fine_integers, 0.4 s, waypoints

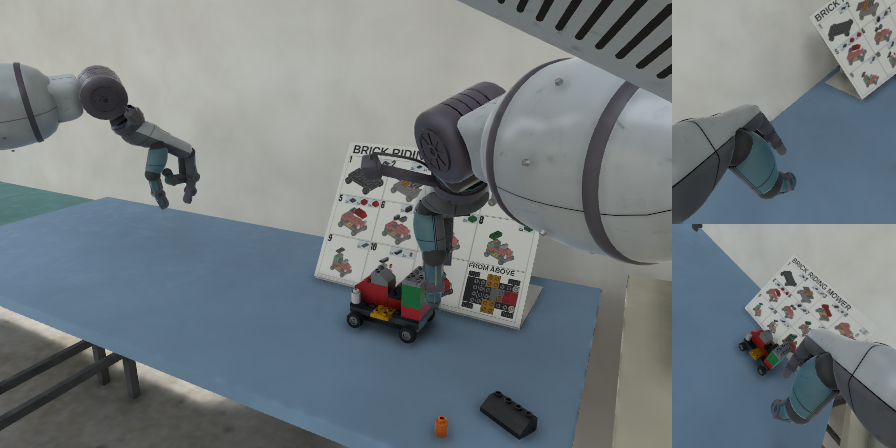R 488 -215 147, 0 0 -100, 90 43 0, 25, tips 21 26 153, 22 88 155, 9 54 93. L 559 403 163, -1 1 -100, -100 10 1, 20, tips 21 -30 153, 23 -86 155, 9 -54 93. Base. Camera -119 -468 447, 79 53 -31, 56 -83 -1
48808,-21545,14745,16684,26573,8,2520,2137,2569,15342,2223,8837,15502,865,5421,9280,55882,40310,16256,21090,-23280,-129,1976,2110,-3006,15312,2263,-8636,15519,851,-5408,9289,0,0,0

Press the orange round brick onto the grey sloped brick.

43238,-25452,14375,13683,28318,33,1986,2132,3043,15336,2258,8466,15452,847,5499,9313,55895,40301,16237,21095,-23281,-159,1990,2118,-2988,15313,2254,-8614,15514,843,-5423,9261,17,-1,0
